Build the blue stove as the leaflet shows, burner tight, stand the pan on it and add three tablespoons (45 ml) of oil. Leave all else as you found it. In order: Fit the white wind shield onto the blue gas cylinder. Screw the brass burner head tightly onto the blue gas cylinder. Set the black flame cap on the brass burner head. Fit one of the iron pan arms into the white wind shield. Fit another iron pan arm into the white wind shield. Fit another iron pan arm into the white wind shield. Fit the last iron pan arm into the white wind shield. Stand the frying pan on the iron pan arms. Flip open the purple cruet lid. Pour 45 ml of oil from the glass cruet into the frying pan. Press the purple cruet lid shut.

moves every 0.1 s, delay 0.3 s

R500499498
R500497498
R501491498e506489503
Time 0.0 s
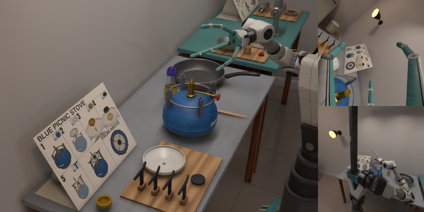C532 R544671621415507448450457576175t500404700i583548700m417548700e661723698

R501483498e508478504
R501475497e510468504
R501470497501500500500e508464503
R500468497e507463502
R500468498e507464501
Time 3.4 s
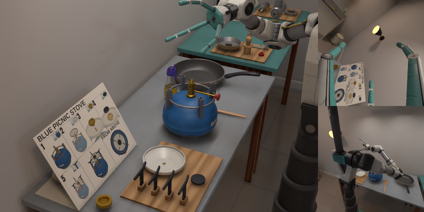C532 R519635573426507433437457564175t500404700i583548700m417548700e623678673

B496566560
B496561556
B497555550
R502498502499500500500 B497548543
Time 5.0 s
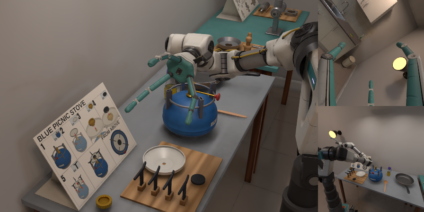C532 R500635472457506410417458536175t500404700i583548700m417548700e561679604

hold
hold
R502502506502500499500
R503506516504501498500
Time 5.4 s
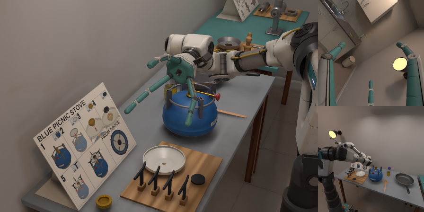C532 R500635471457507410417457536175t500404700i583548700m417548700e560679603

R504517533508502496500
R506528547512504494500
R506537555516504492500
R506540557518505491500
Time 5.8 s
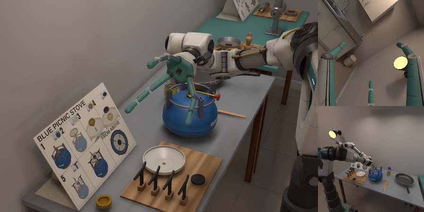C532 R500636474457510410417458536175t500404700i583548700m417548700e561678605

R506541556519505490500
R505543554520505488500
R505544553520505487500
R505545552521506487500
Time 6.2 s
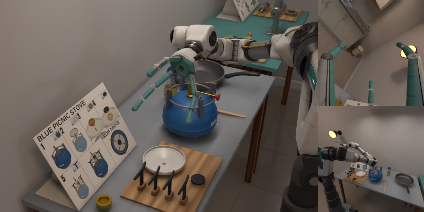C532 R501650494454529416415459533175t500404700i583548700m417548700e574671619

R505545552521506487500
R504546551522506486500
R503547550521506485500
R503549549521506484500
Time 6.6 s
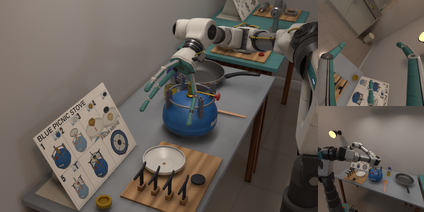C532 R503668513455554429411464529175t500404700i583548700m417548700e585662628

R503550548521506484500
R503551547521506484500
R502552545520506484500
R502554544519506484500
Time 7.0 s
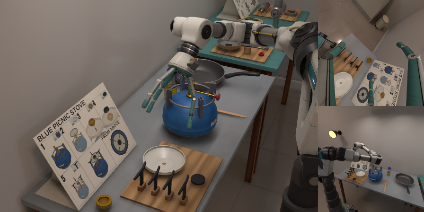C532 R504686533462577448408473528175t500404700i583548700m417548700e589657631

R502556542518506485500
R502558541518506485500
R502560538517505485500
R501562535516505485500
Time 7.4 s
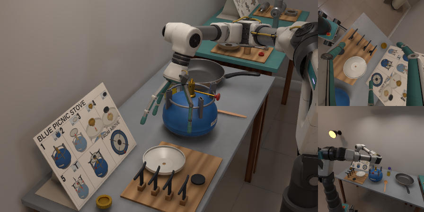C532 R505706550475592470406484529175t500404700i583548700m417548700e587656631

R501566530515505487500
R501567524513504488500
R501559516509503492500
R501546508
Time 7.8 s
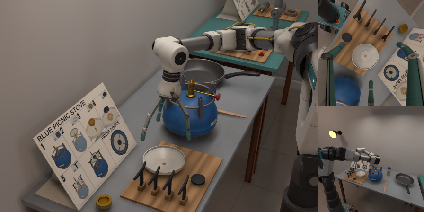C532 R506727565491599490406495533175t500404700i583548700m417548700e583660628

R501527503
hold
hold
hold
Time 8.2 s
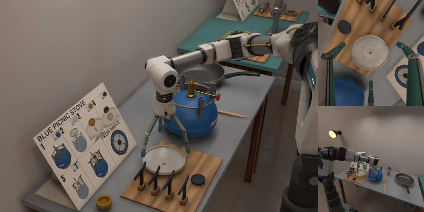C532 R507747571501600499407501536175t500404700i583548700m417548700e579667623

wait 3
R501498498
R501498497
hold
R501498498
hold
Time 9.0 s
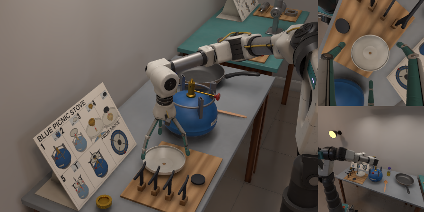C532 R507749572500600500407500536175t500404700i583548700m417548700e579668623

hold
R502510501501500500500
R502522502
R503532503
R503532502
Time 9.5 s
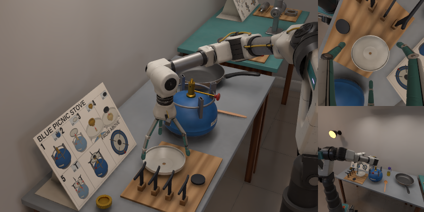C532 R507749571500600500407500536175t500404700i583548700m417548700e579668623

R502528501
R501522500t500503500i498499500m502499500
R500513499t500508500i493496500m507496500
R501506499t500512500i490494500m510494500
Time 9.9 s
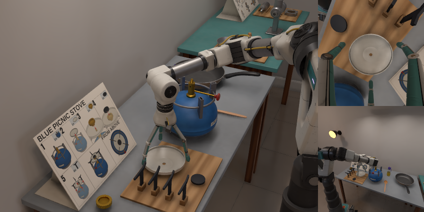C532 R508758572501600500407500536175t500404700i583548700m417548700e580670622

Rt500511500i491495500m509495500
Rt500502501i497498502m504497502
Rt500509503i485491505m515490505
Rt500519505i473484506m527483506
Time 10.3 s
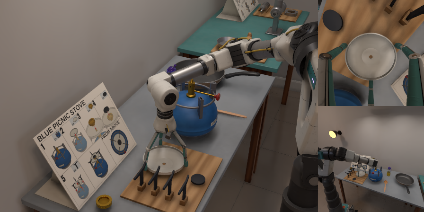C532 R508764573500600500407500536163t500412700i576544700m423544700e580673621

Rt500521504i472484505m528483505
R501498499
R500492499
R500482499
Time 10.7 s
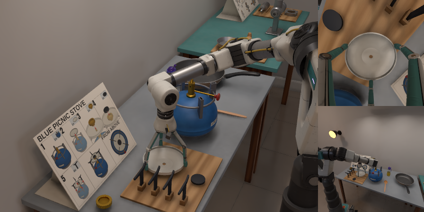C532 R508764573500600500407500536159t500414700i574543701m425543700e580673621

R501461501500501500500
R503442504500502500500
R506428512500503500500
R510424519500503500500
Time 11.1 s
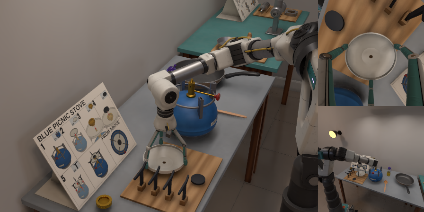C532 R508761573500600500407500536159t500414700i574543701m425543700e580672621

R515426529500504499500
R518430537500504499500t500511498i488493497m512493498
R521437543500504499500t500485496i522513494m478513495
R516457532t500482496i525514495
